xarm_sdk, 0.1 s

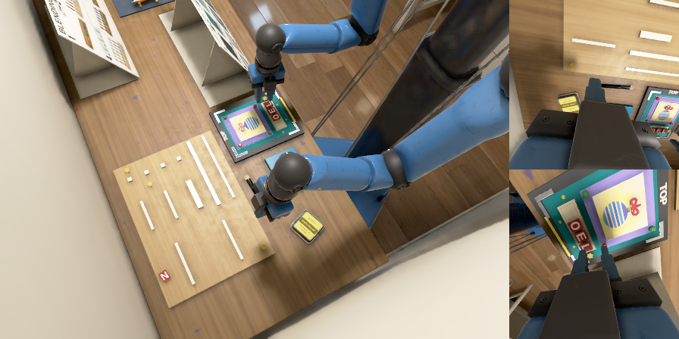R 316 -202 72, 2 8 -100, 98 -20 1, 27. L 502 131 135, 21 -1 -98, -4 -100 0, 0. Base. Camera 686 328 1022, -23 -32 -92, -89 45 6
right.set_servo_cartesian([315.9, -202.0, 72.0, 179.6, -4.8, 78.5])
right.set_gripper_position(246)
left.set_servo_cartesian([502.2, 131.2, 134.6, 179.8, -12.1, -2.4])
left.set_gripper_position(0)
base.move(0.0, 0.0, 0.0)

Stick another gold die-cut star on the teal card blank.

right.set_servo_cartesian([344.5, -185.3, 78.7, 179.5, -8.0, 70.0])
left.set_servo_cartesian([502.5, 131.1, 134.4, 179.8, -12.1, -2.4])
left.set_gripper_position(3)
base.move(-0.2, 0.0, 0.0)
